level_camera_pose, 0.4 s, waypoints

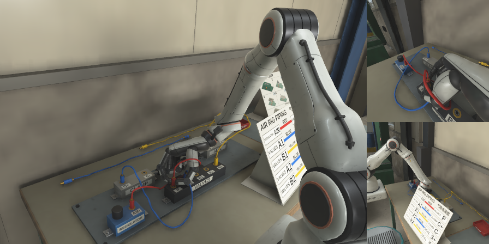R -5 568 721, -20 80 -56, -95 -3 31, 0, tips 27 51 154, 26 81 158, 9 64 89, -15 61 80, -31 59 72. Base. Camera 627, 2 42 91, 100 -5 0
R499642430480580444405497531000t500500500i500500500m500500500r500500500l500500500 B500500500

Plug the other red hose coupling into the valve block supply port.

R499645430475581448405490530000t501523488i505476485l501500500
